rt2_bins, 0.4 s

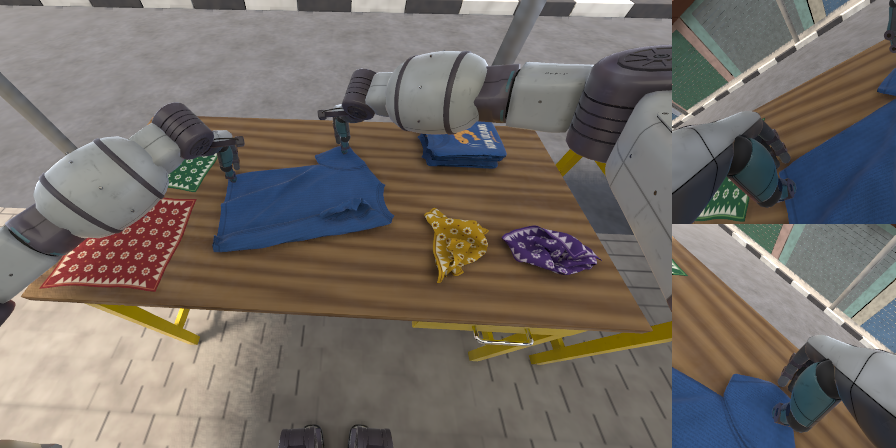R 889 -23 848, -1 -1 -100, 98 18 -1, 30, tips 21 33 153, 30 83 155, 6 84 155. L 762 305 852, 0 1 -100, -98 -18 0, 28, tips 22 -34 153, 30 -82 155, 6 -83 154. Base. Head 0 56. Camera 197 0 1407, 56 0 -83, 0 -100 0

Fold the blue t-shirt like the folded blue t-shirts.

0 129 128 110 128 128 128 191 128 128 128 128 128 128 128 128 128 130 124 110 128 128 128 194 128 128 128 128 128 128 128 128 128 128 128 128 128 128
